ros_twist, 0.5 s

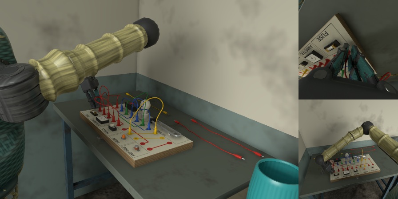R 696 19 66, 7 -34 -94, 98 19 0, 10. Base. Camera -362 -818 566, 85 42 -33, 46 -89 5

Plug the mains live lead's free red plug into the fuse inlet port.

twist: {linear: {x: -0.001, y: -0.001, z: -0.020}, angular: {x: 0.05, y: 0.01, z: 0.00}}
gripper: {position: 0.000}
cmd_vel: {linear: {x: 0.000, y: 0.000}, angular: {z: 0.000}}
